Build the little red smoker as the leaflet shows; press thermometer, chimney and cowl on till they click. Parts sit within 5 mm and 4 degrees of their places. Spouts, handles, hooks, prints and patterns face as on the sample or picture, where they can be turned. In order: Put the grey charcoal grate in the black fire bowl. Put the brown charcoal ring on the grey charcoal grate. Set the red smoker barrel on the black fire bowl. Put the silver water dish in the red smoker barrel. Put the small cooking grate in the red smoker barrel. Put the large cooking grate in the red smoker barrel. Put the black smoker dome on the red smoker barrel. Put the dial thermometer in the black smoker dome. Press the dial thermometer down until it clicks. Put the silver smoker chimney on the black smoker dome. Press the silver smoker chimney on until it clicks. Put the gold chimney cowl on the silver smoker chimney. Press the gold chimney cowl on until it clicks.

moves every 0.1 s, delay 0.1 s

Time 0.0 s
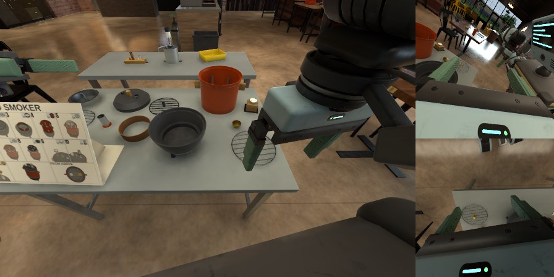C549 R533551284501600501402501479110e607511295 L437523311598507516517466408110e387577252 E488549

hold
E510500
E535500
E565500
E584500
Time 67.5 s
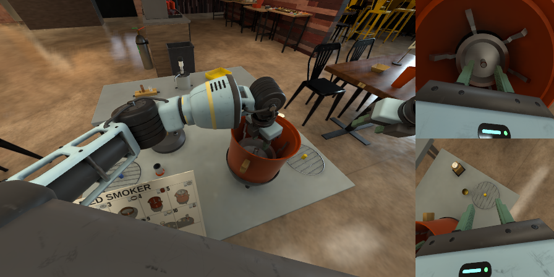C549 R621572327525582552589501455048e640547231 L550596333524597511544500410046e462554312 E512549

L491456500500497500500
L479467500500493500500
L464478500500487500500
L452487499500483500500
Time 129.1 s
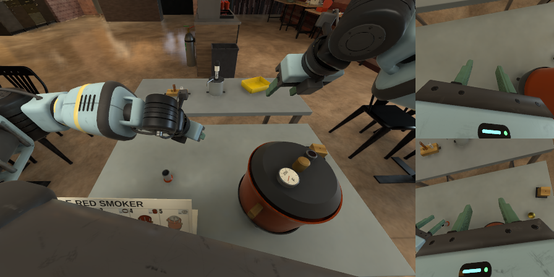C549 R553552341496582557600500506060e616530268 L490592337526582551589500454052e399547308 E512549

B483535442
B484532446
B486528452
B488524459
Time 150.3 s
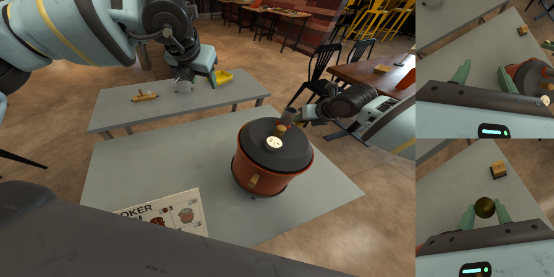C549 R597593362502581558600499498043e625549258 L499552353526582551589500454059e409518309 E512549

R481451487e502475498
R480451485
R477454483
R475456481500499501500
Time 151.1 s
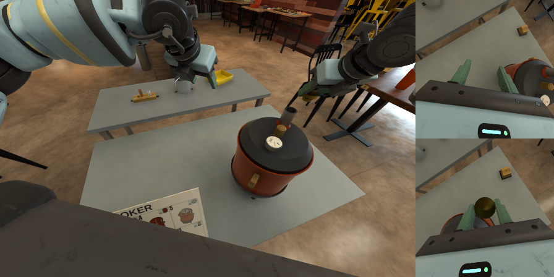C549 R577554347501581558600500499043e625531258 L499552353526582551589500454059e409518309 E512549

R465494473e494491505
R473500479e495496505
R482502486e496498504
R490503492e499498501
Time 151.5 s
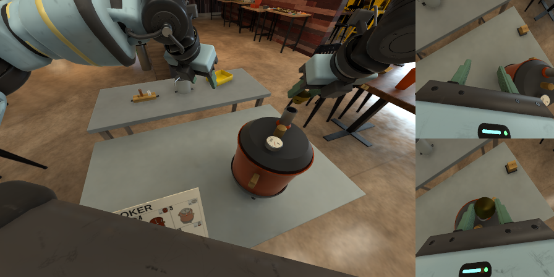C549 R563550335501581558600499499043e623527260 L499551353526582551589500454059e410518309 E512549

R495501497
R498501499
hold
hold
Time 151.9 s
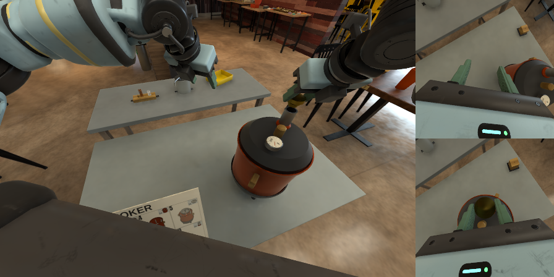C549 R560551333501581558600500499043e622526260 L499551353526582551589500454059e409518309 E512549

hold
R500500500
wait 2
R501505499
R502510499
R502512500
R501511500
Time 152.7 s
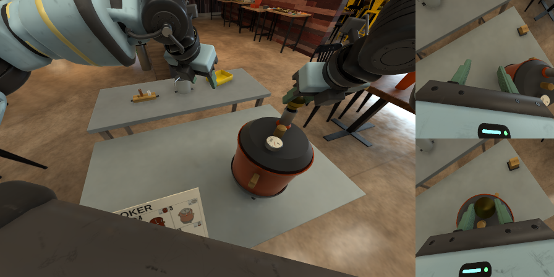C549 R560553333501581558600499499043e623527260 L499551353526582551589500454059e410518309 E512549

R500508500
R500506500 L500500500
R500502500499499500500
R500501500
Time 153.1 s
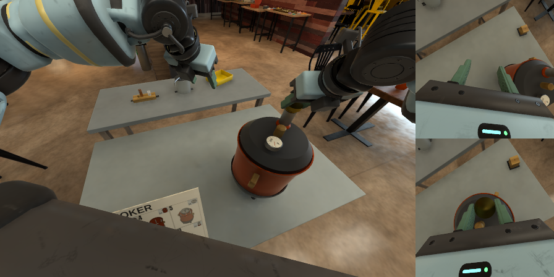C549 R561556333501581558600500499043e623529260 L499551353526582551589500454059e409518309 E512549

hold
hold
R500501500500500500512
hold
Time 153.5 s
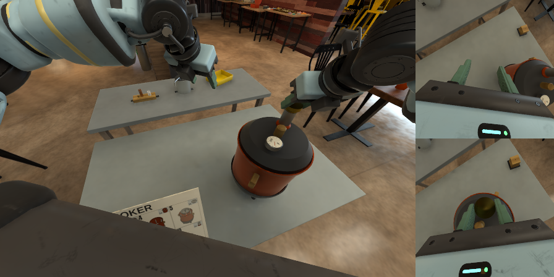C549 R561556333501582558600499500044e624529260 L499551353526582551589500454059e410518309 E512549

R500501500
hold
R500496500
R500489500
R500485501
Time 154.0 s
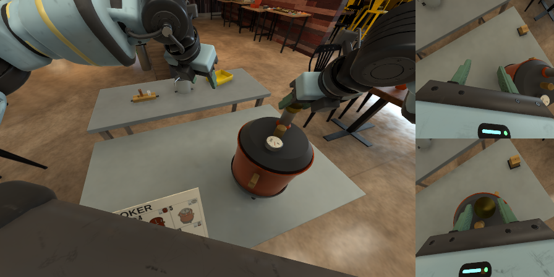C549 R561556333501582558600499500055e624529260 L499551353526582551589500454059e410518309 E512549

R500485502
R500490502
R500496501
hold
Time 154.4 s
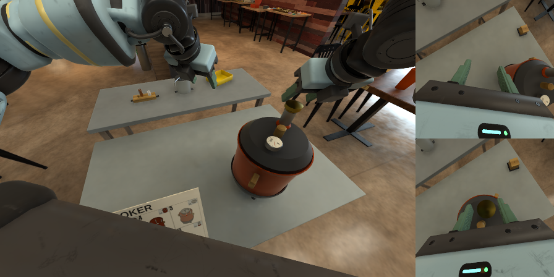C549 R561551333500582558600500500055e623527260 L499551353526582551589500454059e410518309 E512549

hold
R500500500500500500462
hold
hold
hold
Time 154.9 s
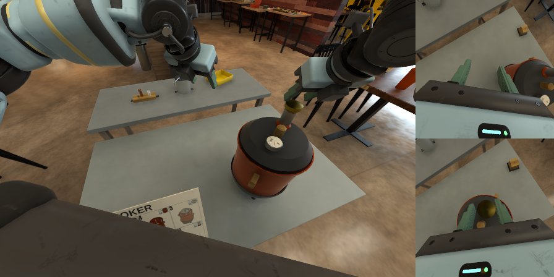C549 R561550333500582558600500500037e623526260 L499551353526582551589500454059e410518309 E512549

hold
hold
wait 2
R500503500
R500509500
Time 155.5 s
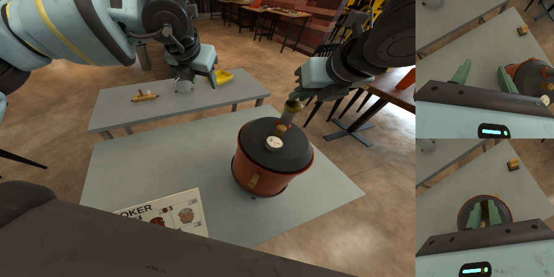C549 R561550333500582558600500500017e623526260 L499551353526582551589500454059e410518309 E512549

R500513500
R500518499
R500523499
R500528499
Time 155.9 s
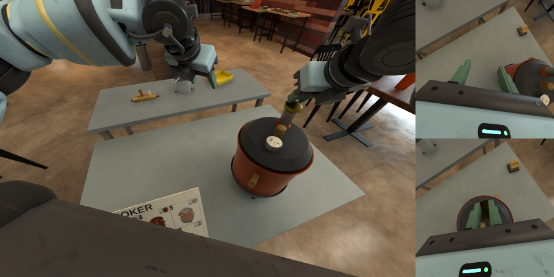C549 R561552334501580561600500500018e623528260 L499551353526582551589500454059e410518309 E512549

R500530499
R500531499494500500500
R500526499
R500516500
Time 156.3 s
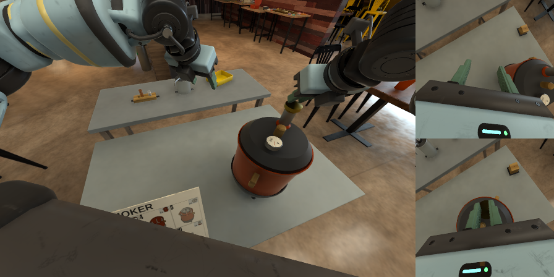C549 R561552334501578563600500499019e624529260 L499552353526582551589500454059e410519310 E512549

R500508500
R500500500
R500496500
R500496500
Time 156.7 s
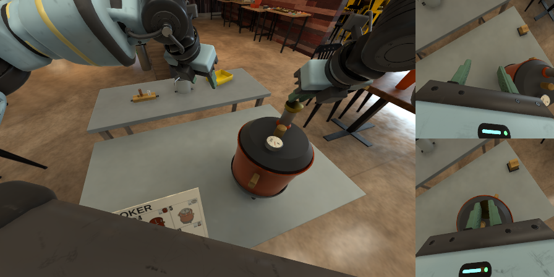C549 R561551333501581558600499500017e623527260 L499551352526582551589500454059e409518309 E512549

hold
hold
hold
R500490497500500500540e501491497
R500479491500500500540
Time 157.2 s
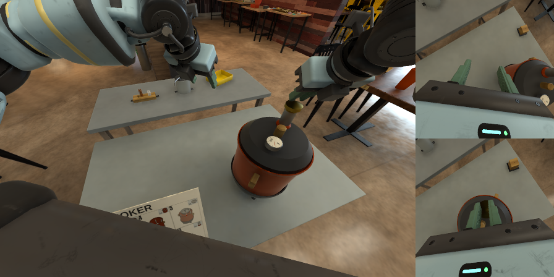C549 R561550333501582558600500500017e623527260 L499551353526582551589500454059e410518309 E512549

R500474477500500500534
R499474463
R500474456
R500476457
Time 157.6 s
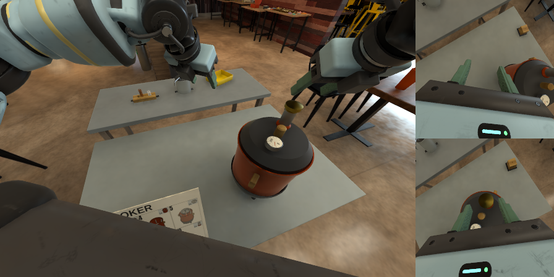C549 R561540324501581558600499500060e624521256 L499551353526582551589500454059e410518309 E512549

R500481464
R500486474
R499492484
R499495492
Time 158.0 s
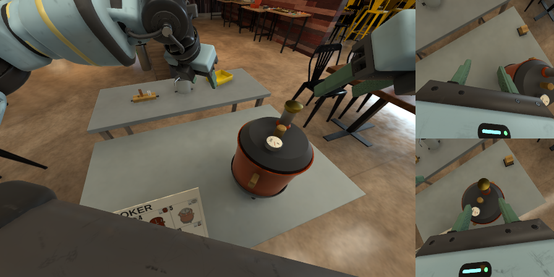C549 R561532308501581558600499500060e627517250 L499551353526582551589500454059e410518309 E512549

R500498496
hold
hold
hold
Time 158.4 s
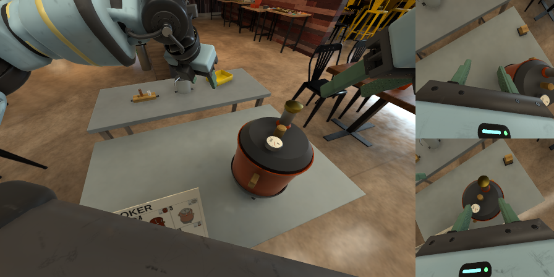C549 R560530306501582558600499500060e627516249 L499551353526582551589500454059e410518309 E512549

hold
hold
hold
hold
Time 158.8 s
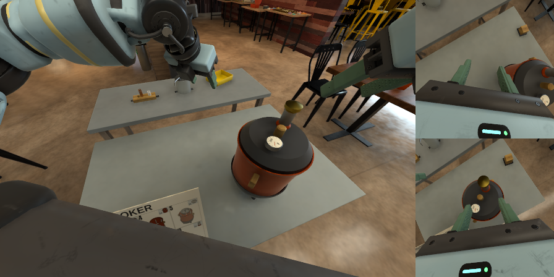C549 R560530306501582558600499500060e627516249 L499551353526582551589500454059e410518309 E512549

hold
hold
hold
hold
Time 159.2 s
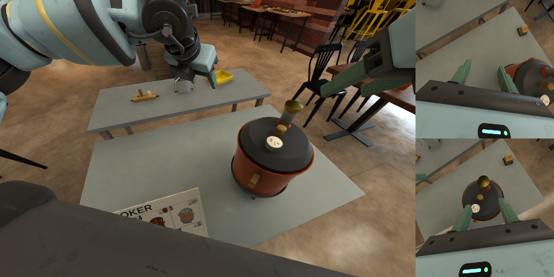C549 R560530306501582558600499500060e627516249 L499551353526582551589500454059e410518309 E512549

done
